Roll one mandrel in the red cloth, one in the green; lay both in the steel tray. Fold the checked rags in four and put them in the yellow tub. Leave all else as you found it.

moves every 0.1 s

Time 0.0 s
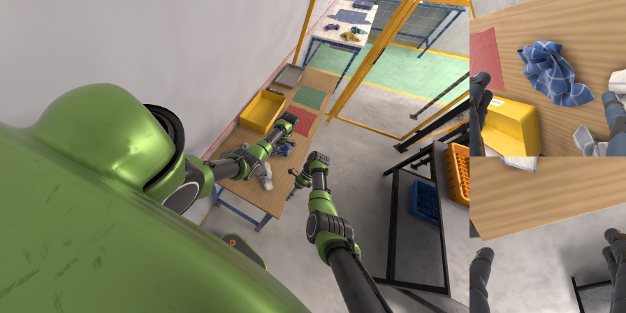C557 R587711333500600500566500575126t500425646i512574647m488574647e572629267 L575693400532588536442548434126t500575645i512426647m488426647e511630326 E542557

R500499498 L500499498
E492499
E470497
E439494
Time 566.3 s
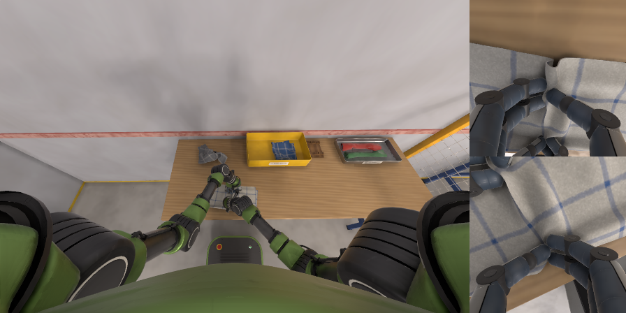C558 R499739310506600508591497459000t500495641i512507644m488506643e565654238 L499739336497599489600502495000t500506641i512491644m488492644e455652267 E500558

Rt500513493i500488495m500489496 Lt500482489i500516493m500516492
Lt500481489i500517493m500516492
Rt500517491i500485493m500487494 L499503499t500480488i500517492m500517491
Rt500517490i500483492m500486493
Rt500517490m500486493
Rt500517490
Ri500483491m500486493
hold
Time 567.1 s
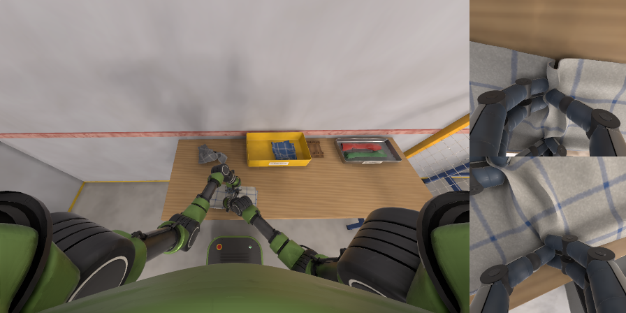C558 R498739310506600508591497459000t500500639i512505644m488502643e565654238 L499739336497599489600502495000t500506641i512493643m488493644e455652268 E500558

Rm500485493
Rt500516490
Ri500483491
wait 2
R500498499i500483491 L499500498500500500500
R500495499 L499496499
R501490499500499501500t500517490 L499491499500500499500
R501485499501499502500i500484492m500486492 L499486499m500516492
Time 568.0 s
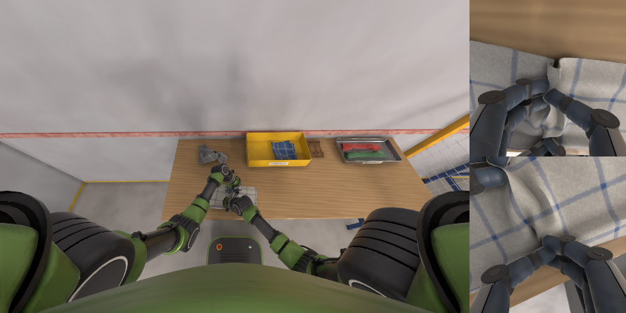C558 R499738310506600508591497460000t500501639i512503643m488501643e565654237 L499738336498599489600502495000t500505641i512493643m488494644e455652267 E500558

R500480500 L499481499501500499500
R500478500501499502500m500485492 L499478499501500499500
R500479500501499502500 L499478499501500498500
R500481499i500484491 L500480500
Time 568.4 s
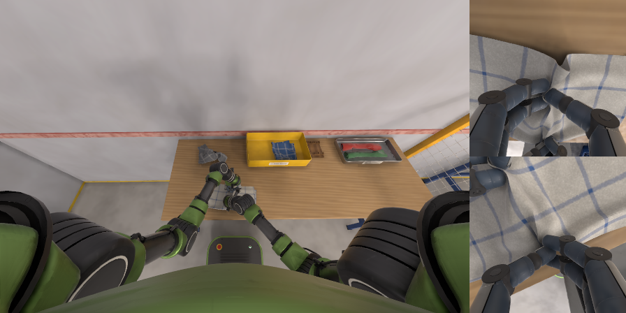C558 R499731310503600509592501461000t500501640i512503643m488501643e567654235 L499731336499599490600500495000t500505641i512493643m488494644e453653264 E500558

R500485500500500502500t500517489 L500485500
R500488500 L500489500
R500493500500500501500 L500493499
L500496499
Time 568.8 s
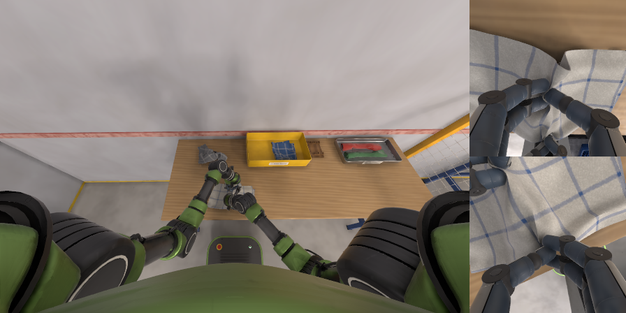C558 R499727311501600509592502461000t500501640i512502643m488501643e568653233 L499727336500599490600499495000t500505641i512493643m488494644e453653263 E500558

hold
hold
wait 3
R500500498
hold
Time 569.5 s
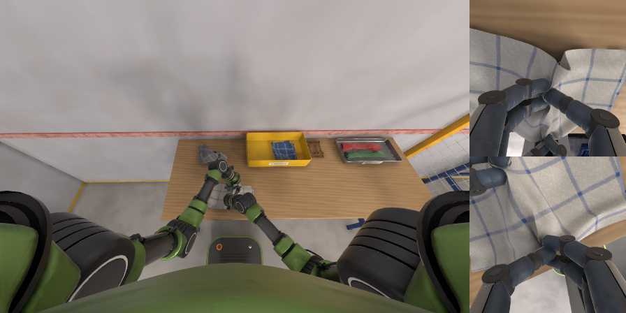C558 R499726310501600509592502461000t500501640i512503643m488501643e568653233 L499726336500599490600499495000t500505641i512493643m488494644e453653263 E500558

hold
hold
R500502498500499500500 L500502499
R500505497500497499500 L500506500498500500500
R500509495499495498500 L500510500496500501500
